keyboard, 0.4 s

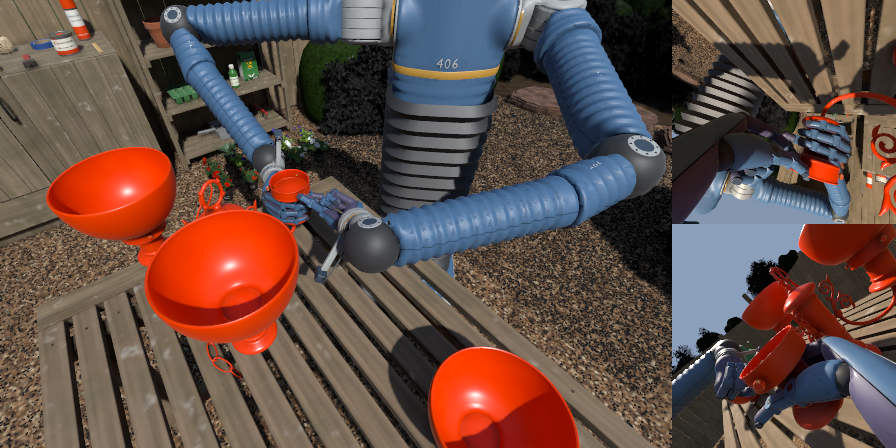R -78 495 565, 83 0 -56, -56 -1 -83, 30, tips 14 2 144, 23 51 143, 6 43 138, -10 57 139. L -69 448 540, -73 -7 68, -49 -63 -60, 0, tips 25 -29 144, 24 -51 144, 5 -31 67, -8 -29 61. Camera 651, -2 70 71, 100 3 0

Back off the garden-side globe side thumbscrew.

R> x15 L> z14 thumb 0 7 0 index -1 -13 1
